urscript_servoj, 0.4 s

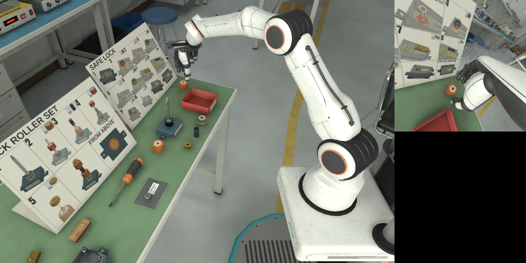R joints 53 42 72 -28 38 20, 520 -640 913, 0 2 -100, 33 -94 -2, 59, tips 21 26 177, 34 106 178, 9 106 178, -14 57 94, -30 55 84. Torso joints 482. Camera 463 539 1654, 0 -73 -69, -100 0 0
servoj([0.9251, 0.7341, 1.2541, -0.4960, 0.6637, 0.3577])
rq_move(145)
set_thumb([0.021, 0.026, 0.177])
set_index([0.034, 0.106, 0.178])
set_middle([0.009, 0.106, 0.178])
set_ring([-0.014, 0.057, 0.094])
set_little([-0.030, 0.055, 0.084])
set_torso([0.482])

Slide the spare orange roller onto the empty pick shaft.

servoj([0.9096, 0.8144, 1.1991, -0.6395, 0.6687, 0.5710])
